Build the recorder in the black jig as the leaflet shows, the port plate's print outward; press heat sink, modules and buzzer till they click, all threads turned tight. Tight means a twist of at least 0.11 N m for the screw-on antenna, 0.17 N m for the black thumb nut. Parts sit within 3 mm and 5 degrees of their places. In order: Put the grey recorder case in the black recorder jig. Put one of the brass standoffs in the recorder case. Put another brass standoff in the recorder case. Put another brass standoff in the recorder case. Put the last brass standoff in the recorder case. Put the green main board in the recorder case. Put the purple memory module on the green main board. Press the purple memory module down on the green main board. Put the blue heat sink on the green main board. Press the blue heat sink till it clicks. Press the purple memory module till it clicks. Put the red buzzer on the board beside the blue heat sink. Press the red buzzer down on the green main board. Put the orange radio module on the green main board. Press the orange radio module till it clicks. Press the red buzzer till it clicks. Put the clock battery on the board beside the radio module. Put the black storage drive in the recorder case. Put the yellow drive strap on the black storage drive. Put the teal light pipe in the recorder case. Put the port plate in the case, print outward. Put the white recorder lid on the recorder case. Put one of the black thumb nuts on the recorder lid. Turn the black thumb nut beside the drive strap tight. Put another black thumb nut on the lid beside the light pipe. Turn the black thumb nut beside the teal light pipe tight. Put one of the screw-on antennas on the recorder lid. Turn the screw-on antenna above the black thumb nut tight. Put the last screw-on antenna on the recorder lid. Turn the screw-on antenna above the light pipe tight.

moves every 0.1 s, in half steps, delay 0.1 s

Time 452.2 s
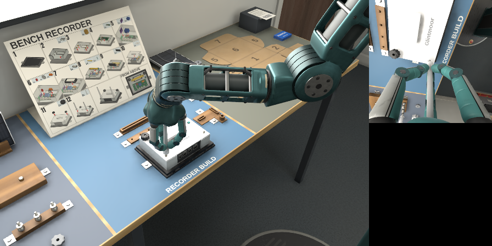C540 R488644402500600501543501410005t500488652i509505652m491505652e562583388

R498506504504498496500
R498508504502494496500
R498508502500490498500
R500506500500476500500
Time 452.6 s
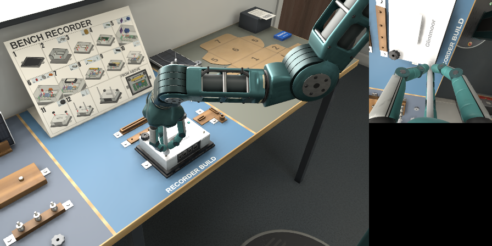C540 R488646402502600502546501411005t500488652i509505652m491505652e561583388

R500506500500460502500
R500506500500444502500
R502506500500436500500
R500504500500432500500
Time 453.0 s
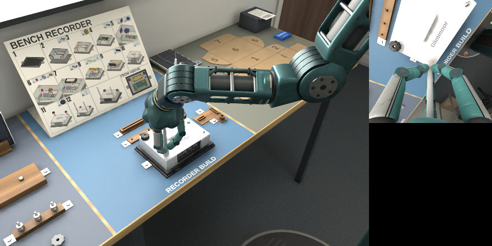C540 R488647402501600503570501429005t500488652i509505652m491505652e565584389

R500502500500436502500
R500500502500458502500
R498498500
hold
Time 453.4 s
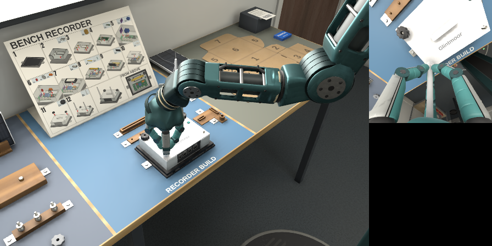C540 R488647402500600503591501459005t500488652i509505652m491505652e570586390

R498500500500500500500
hold
hold
R500500500500542500500
R500500498498586500500
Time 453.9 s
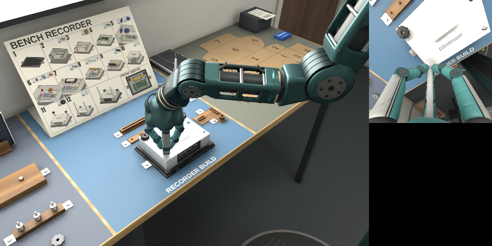C540 R488648402500600503591501459005t500488652i509505652m491505652e570586390

R500500498498612500500t500512494i484490489m514492491
R498500500500616500500
R500500500500618500500
R500500500500616500500
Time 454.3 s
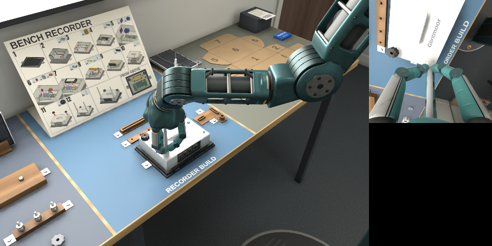C540 R488648402501600501545500411005t500488652i509505652m491505652e561583388

R500500500500618500500
R500500500500618500500
R500500500500616500500i485490490m513492492
R500500500500616500500
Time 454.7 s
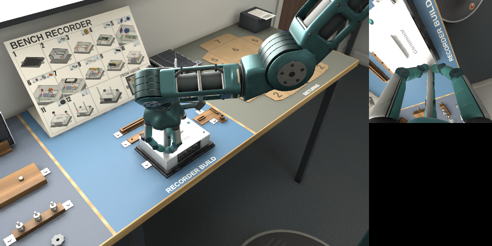C540 R488648402500600500464500407005t500488652i509505652m491505652e546575388

R500500500500616500500
R502500500500616500500
R502500500500616500500
R502500500500616500500
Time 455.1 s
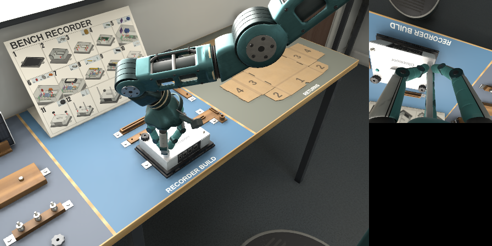C540 R488648402500600500408500462005t500488652i509505652m491505652e533565392

R502500500498616500500
R502500500498618500500
R502500500500616500500
R502500498500616500500
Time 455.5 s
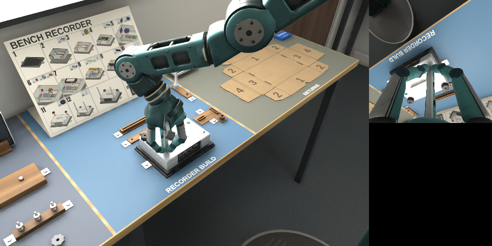C540 R488648402500600500409500542005t500488652i509505652m491505652e531563400

R502500498500616500500
R502500498498618502500
R500500498500616502500
R500500498500616502500
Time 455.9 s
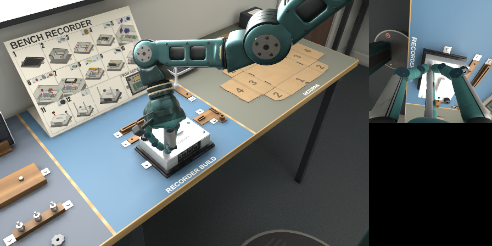C540 R488648403501600500469500595005t500488652i509505652m491505652e544572402

R500500498500616502500
R500500498500618502500
R500500498502618502500
R500500498502616502500
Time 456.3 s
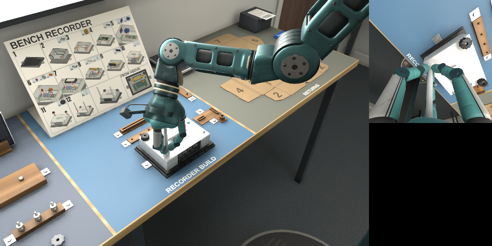C540 R488648403501600499548500588005t500488652i509505652m491505652e559581399

R500500498502612502500
R498500498502608502500
R498500498502576502500
R498500498502536504500
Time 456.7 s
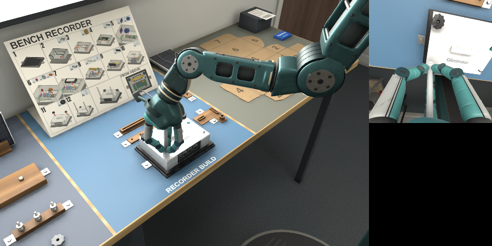C540 R488648402501600499596499528005t500488652i509505652m491505652e569585394

hold
hold
Rt500510494i486491491m512492492
Rt500505498i494496497m506496497
Rt500499500i501500500m499500500
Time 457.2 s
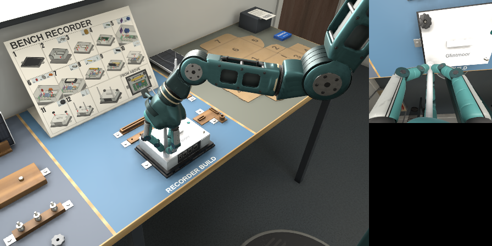C540 R488648402500600499599500512006t500487652i510506653m491505652e571586393

Rt500499500
Rt500498500i501501500m499501500
Rt500498500m498501500
R498500500t500497500i502501500m497502500
Rt500499500i502501499
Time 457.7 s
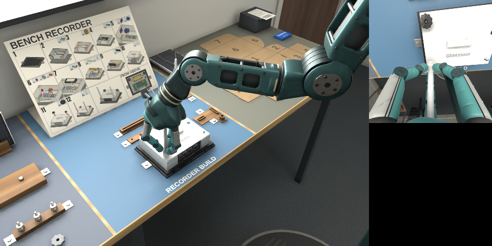C540 R488648402500600499599500512011t500485653i512507653m489507653e571586393

Ri502501499
hold
Rm499501500
R500498500500470500500t500499500
R502498500500430498500
